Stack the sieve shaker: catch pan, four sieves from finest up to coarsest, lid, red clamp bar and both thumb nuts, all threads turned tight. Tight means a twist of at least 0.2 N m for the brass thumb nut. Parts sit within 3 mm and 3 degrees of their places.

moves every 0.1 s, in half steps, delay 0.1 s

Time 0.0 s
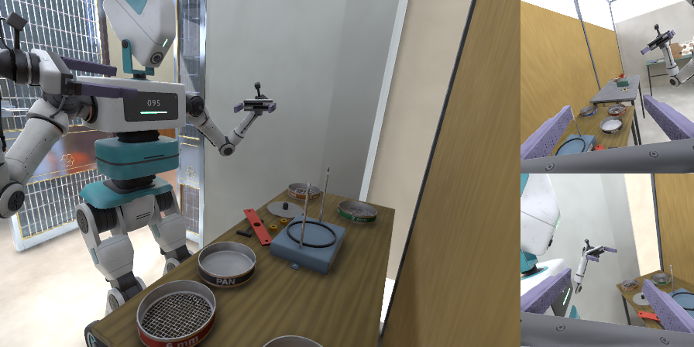C518 R413504431568507573566536434128e352573391 L493522519484508402402508517128e460576593

hold
R500494500 L500494500
R500480500e499480498 L500480500e500482500
R500464500e500464500 L500464500e500464500
R500454500e500456500 L500454500e501454502
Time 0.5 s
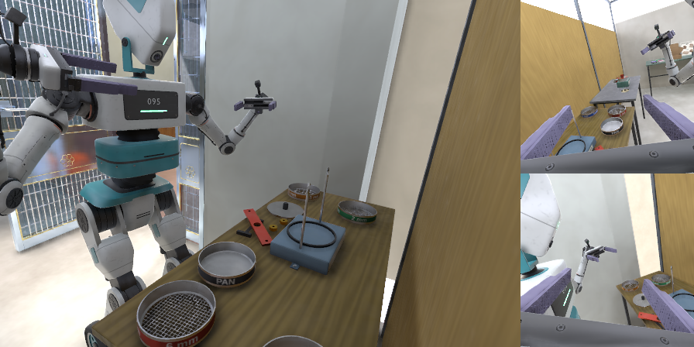C518 R413501430568507573566536434128e352571390 L494519519484508402402508517128e460575594

R500454500e501454497 L500454500e503454501
R500458500e500458500 L500458500e500460500
R500472500e499470507 L500472500e494468496
R500488500 L500488500
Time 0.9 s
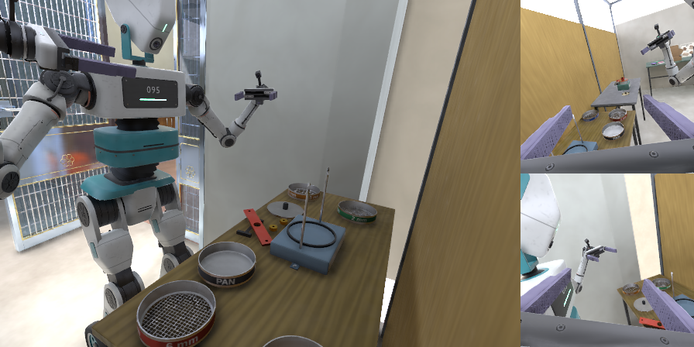C518 R413491430568507573566536434128e352561390 L494509519484508402402508517128e461565594

hold
hold
hold
hold
B501500501
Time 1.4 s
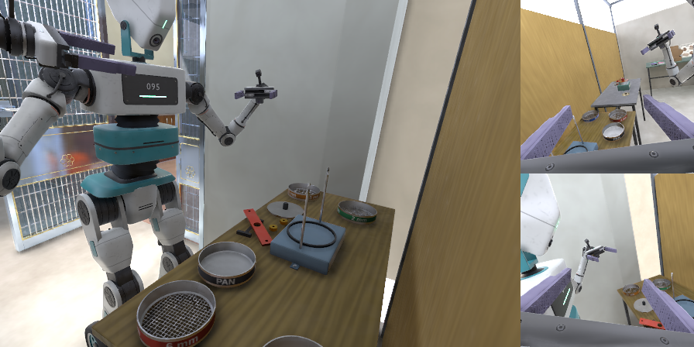C518 R413491430568507573566536434128e352559391 L494508519484508402402508517128e460563593

R500500500 L500500500 B509500507
B523500518
B537501529
R507502497 B549502538
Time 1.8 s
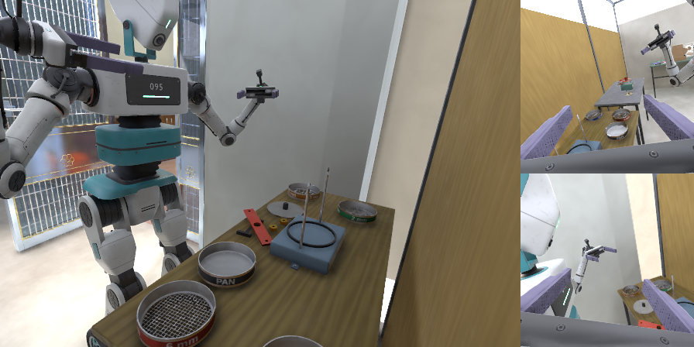C518 R420491428566507575569536437128e358559387 L498508520488508401401509513128e461563593

L503502501 B556502544
B558502546
R502500499 B555502543
B548502538
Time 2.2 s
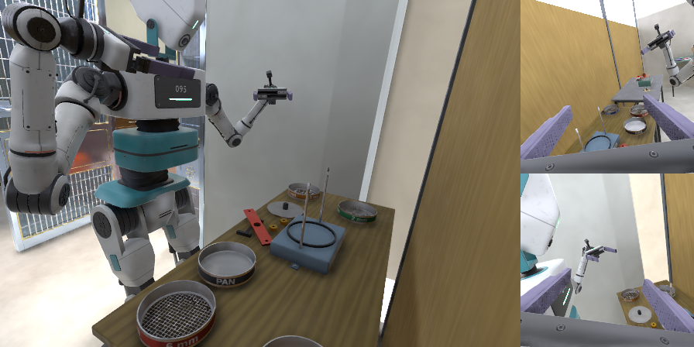C518 R451491421555507583576536447128e393559373 L516508522501508400400508500128e469563590

B537502530
B524501520
B510500508
L496498499
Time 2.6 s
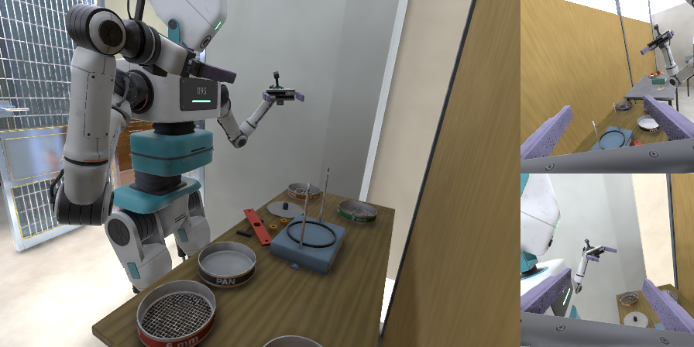C518 R470491419548507588580536453128e420559365 L527509525509508401401508492128e475563588

R494498499
R498500500
L502500500
hold
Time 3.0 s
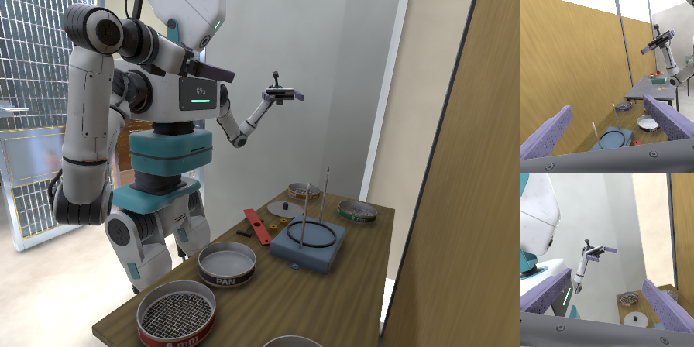C518 R469491419548507587580536453128e420559365 L526508524508508401401508492128e475563588

hold
hold
R506512499497502505460 L507510495502498502460
R512530500494504511460 L518522489507498505460
R524556498487506521460 L533542478514494512460
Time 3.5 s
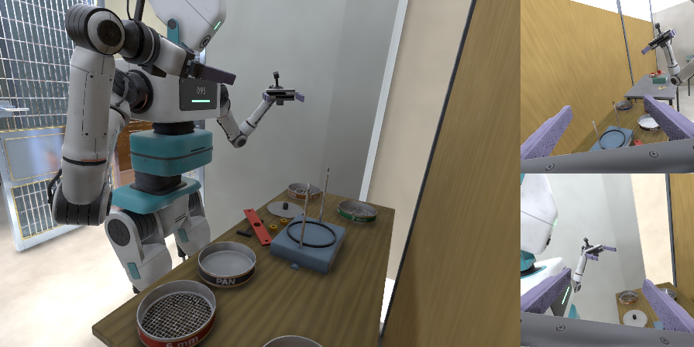C518 R470493418549510587579537451128e420559365 L527510524509510401401507492128e475563588

R536580496483510529500 L547562469519490515500
R542596495478514536460 L558576461524488518460
R546608494477518541460 L564584460526486520460
R548612493475522539460e475484486 L566586460528482519460
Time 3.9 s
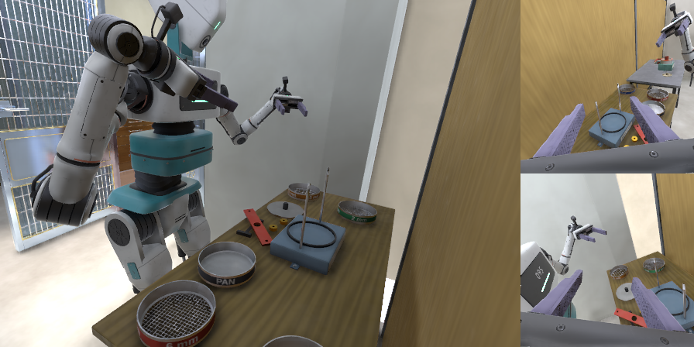C518 R478511418551533580564547440079e414558363 L538524516513526404401497485071e476560591

R547610491474526537460 L568586459526480518465
R545610490476528535478 L568586459525478516500
R543610490475530533500 L568586459525478516500
R543610490475534531500e510484490 L568584459523476516500
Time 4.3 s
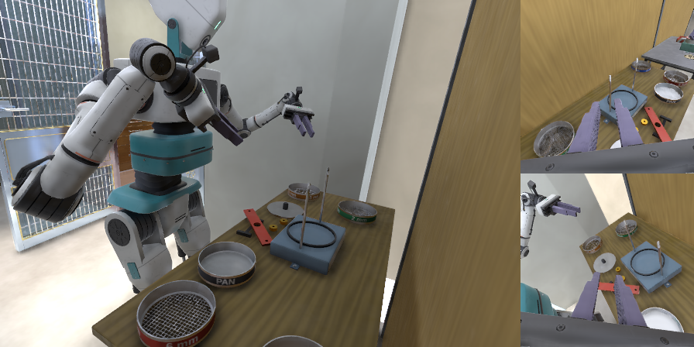C518 R488536416551560561537549421026e409554360 L552543507521546414405488470026e480552595

R541608491475536529500e526492495 L570584459523474514500
R537610491474536525500e533502504 L570584461523472512500e557478480
R533610492474538523500e539514513 L569582463523472512500e559506457
R526610495473540519500e541526523 L568582461520472511500e558526439
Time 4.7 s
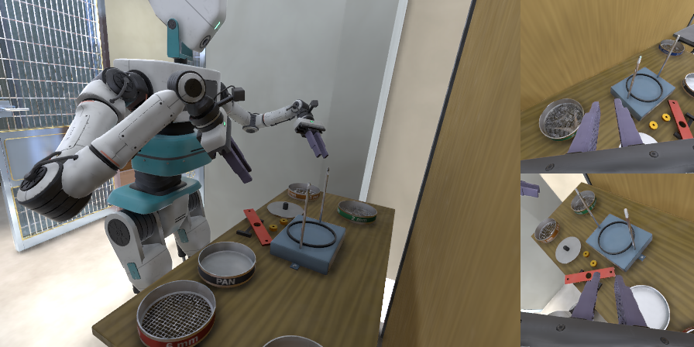C518 R496560414548580534505537407026e413552359 L567562498530563428414485451026e492544594

R516610497473540517500e540534531 L570582459520470509500e556534427
R502610502472540515500e535538536 L568582459519470507500e551536420
R495608505474540511500e532526529 L568580459519468507500
R487596508475538507500e533508516 L568580461519468505500
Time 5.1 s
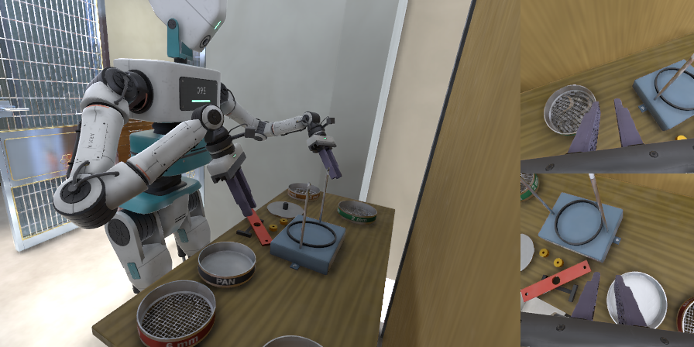C518 R499585414543590503473516405026e422559365 L582580490538575446427488432026e504551579

R485582507476532504500e536500510 L568578461519468503500
R487558504482522503500e532496506 L563572464516470501500
R489536504490514502500e523494502 L553562468512474500500
R492516501e510494500 L539542477510480498500
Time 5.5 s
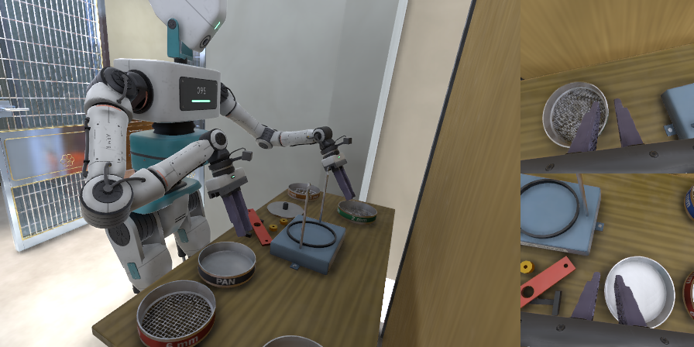C518 R496600415539590480453501412026e429560368 L595597482545582466444496417026e512556559

R498504500500502500500e502498500 L524526486506488499500
L511510492502494498500
hold
L500500498
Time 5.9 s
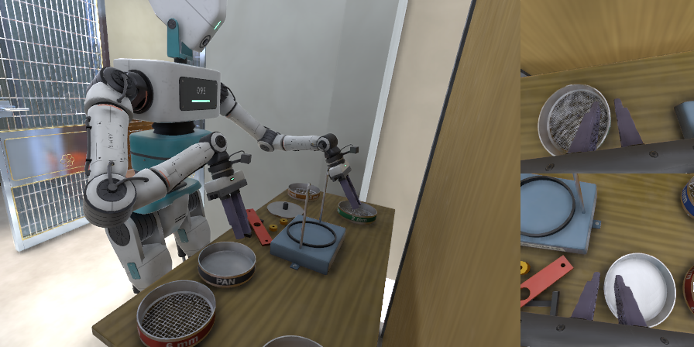C518 R495602415538590479451500413026e430559368 L600601479549583473451500413026e514557550

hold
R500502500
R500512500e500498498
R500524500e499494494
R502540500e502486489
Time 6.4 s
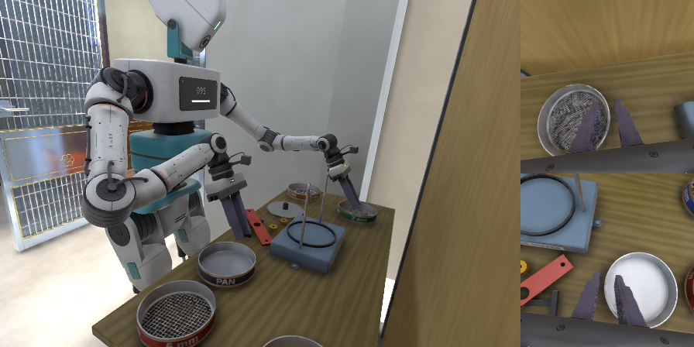C518 R495604415538590479451500413026e430559368 L600602479549583472451500413026e514557550

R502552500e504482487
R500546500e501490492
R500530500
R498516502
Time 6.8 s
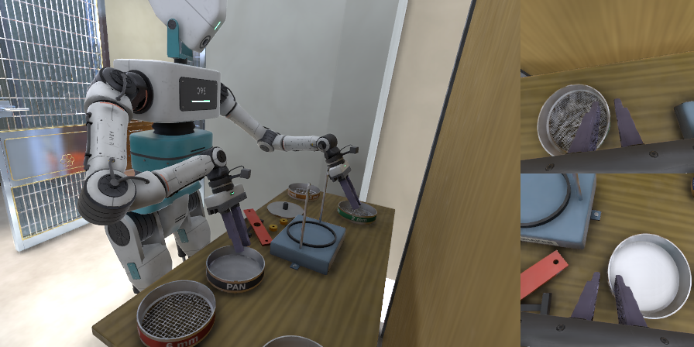C518 R496613415538590478451500413027e431557366 L600601479549583472451500413026e514557550

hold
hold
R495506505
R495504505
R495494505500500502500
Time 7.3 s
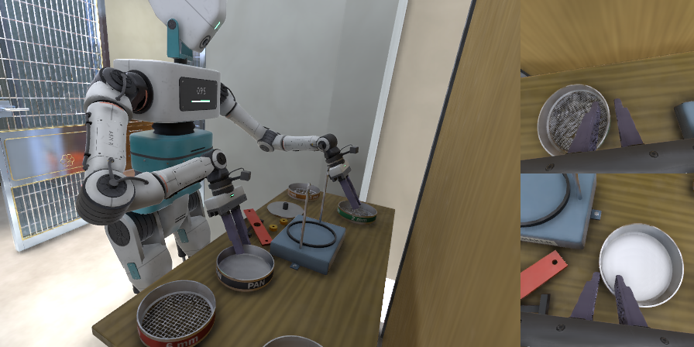C518 R496614415539590478451500413027e430557366 L600601479549583472451500413026e514557550

R495480505
R497458505
R501448506502498500497e521474490
R518462501500490500500e525460483
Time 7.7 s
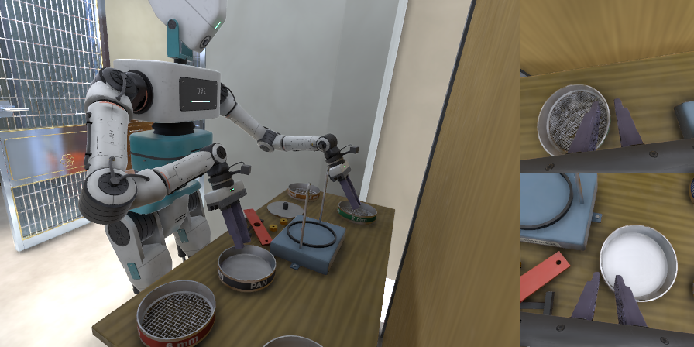C518 R496608415538590479452500412026e431556366 L600601479549583472451500413026e514557550

R534484496500482502500e518466485
R540500497500478502500e506480491
R538512499500480500500e501490494
R522530500500488500500
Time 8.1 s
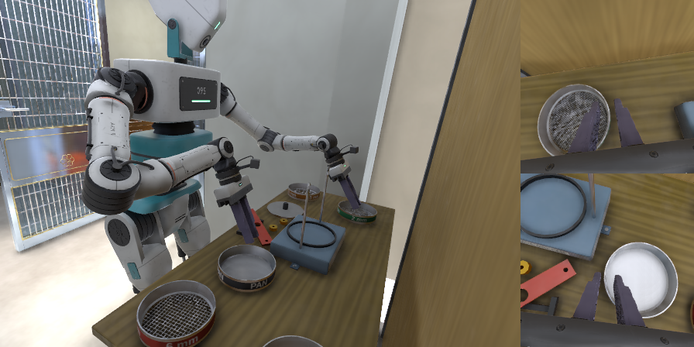C518 R503605415540590484464500407024e435549363 L600601479549583472451500413026e514557550

R506546499
R500544500
R500532500502500498503
R500516500
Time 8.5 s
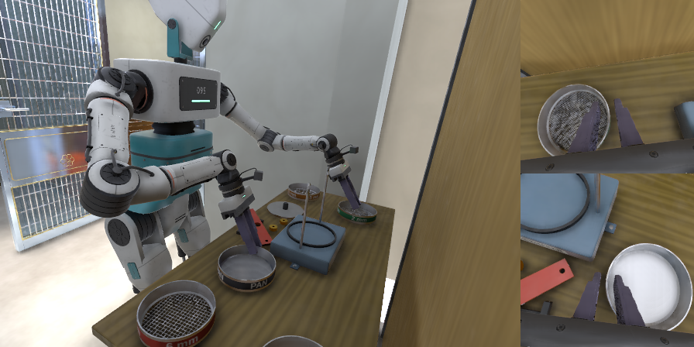C518 R505614415541590485467500406024e434551363 L600601479549583472451500413026e514557550

R498506500500500500500
R500500500
hold
hold
